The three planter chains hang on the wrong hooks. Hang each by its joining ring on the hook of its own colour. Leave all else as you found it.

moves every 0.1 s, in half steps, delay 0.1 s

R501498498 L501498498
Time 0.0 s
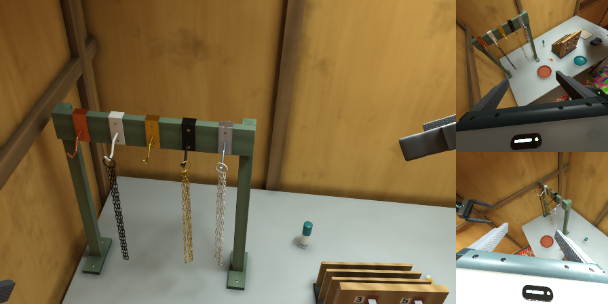C539 R562582359424559526555538574128e667590386 L458620321528568568587511453128e417627212

R501498498500500500497
R497504503
R489512512501498498490
R471526530503494495500
R452540548506490492489
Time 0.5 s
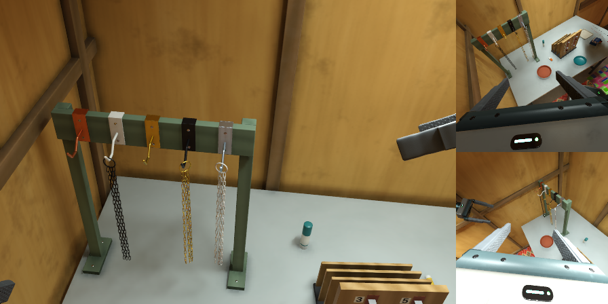C539 R560584360424560526555538575115e666590386 L458620321528568568587511453128e417627212

R434554566508486491500
R421562578509484489488
R415564584509484489500
R414566587509484489487
R414564587511482488500e442546524
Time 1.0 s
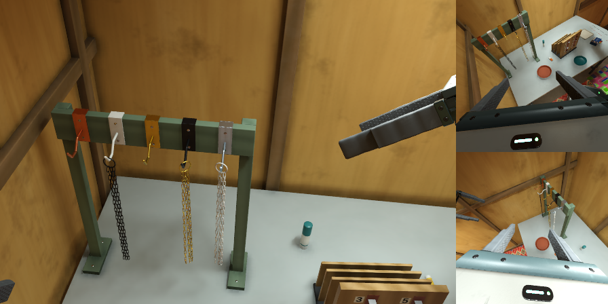C539 R546594374426564521550530581079e659599391 L458620321528568568587511453128e417627212

R414564589511482488488
R414564589511482488500
R412564589511482488486
R412566589510482486500
R412566589512482486485
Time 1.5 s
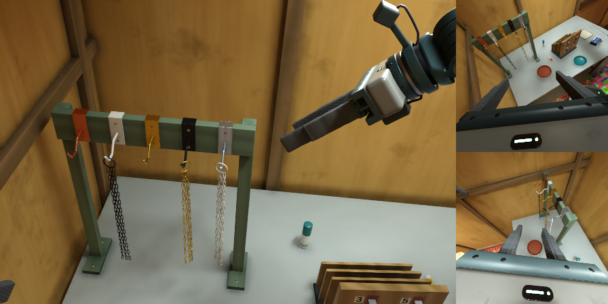C539 R529607392430570516541521589053e646607396 L458620321528568568587511453128e417627212

R414568589512480486500
R415572586512480486490
R419578583514478485500
R422582580514478485500
R430586573514478485500
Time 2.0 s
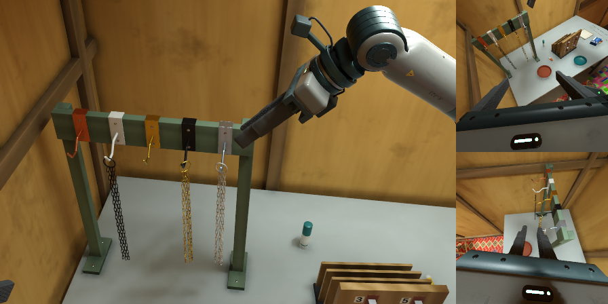C539 R512622409436576511529510595028e630613398 L458620321528568568587511453128e417627212

R440588564514478485500
R456574549511482488500 L504498499
R471556534510488491500
R485532519
R494516508
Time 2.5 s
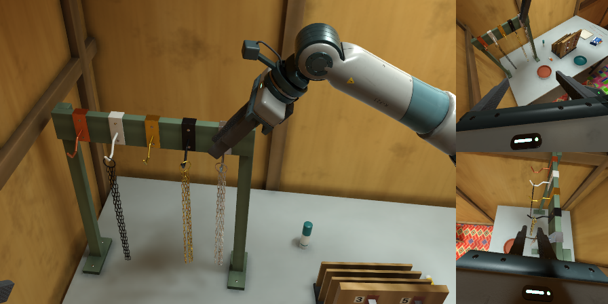C539 R501638421442581509517501599028e617617399 L458620321528568568587511453128e417627212

R501504502502498499500
hold
hold
hold
hold
